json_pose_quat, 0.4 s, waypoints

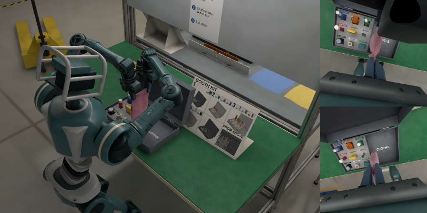R 475 14 1081, -6 2 -100, -8 -100 -1, 10. L 376 23 1081, 14 -1 -99, -7 -100 0, 3. Base. Camera -486 -901 2094, 58 49 -65, 66 -75 1
{"right": {"position": [0.475, 0.014, 1.081], "rotation": [0.007, -0.999, 0.040, 0.031], "gripper": 0.010}, "left": {"position": [0.376, 0.023, 1.081], "rotation": [0.000, 0.997, -0.033, 0.071], "gripper": 0.003}, "base": [0.000, 0.000, 0.000]}

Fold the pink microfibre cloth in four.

{"right": {"position": [0.476, 0.019, 1.114], "gripper": 0.008}, "left": {"position": [0.377, 0.027, 1.114]}}
